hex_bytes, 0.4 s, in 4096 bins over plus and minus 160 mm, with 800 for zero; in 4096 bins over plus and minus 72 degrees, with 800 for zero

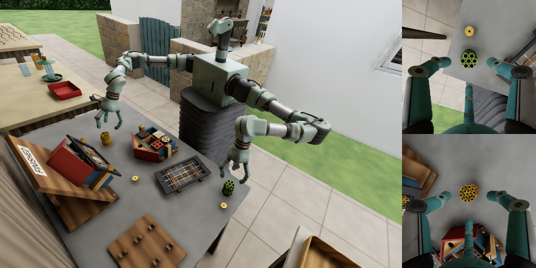R -426 613 767, -25 93 -25, 46 34 82, 76, tips 0 -45 147, 40 23 147, -40 23 147. L 208 609 494, -3 99 -16, -98 -6 -21, 76, tips 0 45 147, 40 -23 147, -40 -23 147. Base. Camera 738, 7 63 77, 99 -11 0

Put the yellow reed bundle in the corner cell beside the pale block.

8227759AB66379A8029238008568017B77DB8018487E3801805804805800800800772800800800800800800800800800800800800
